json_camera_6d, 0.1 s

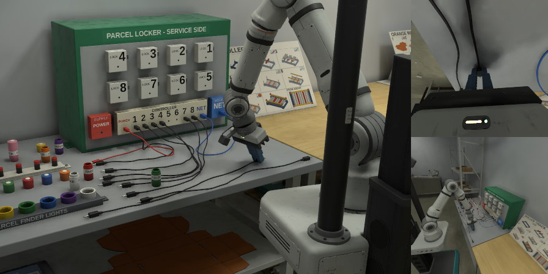R 164 65 1657, 34 74 58, -67 -24 70, 11. Base. Camera 618, 2 -95 -33
{"arm": {"position": [0.164, 0.065, 1.657], "rotation": [-0.661, 0.627, -0.412, -0.670, -0.245, 0.701], "gripper": 0.011}, "base": [0.000, 0.000, 0.000]}

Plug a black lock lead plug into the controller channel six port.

{"arm": {"position": [0.165, 0.068, 1.658], "rotation": [-0.661, 0.627, -0.412, -0.669, -0.246, 0.701], "gripper": 0.000}, "base": [0.000, 0.000, 0.000]}
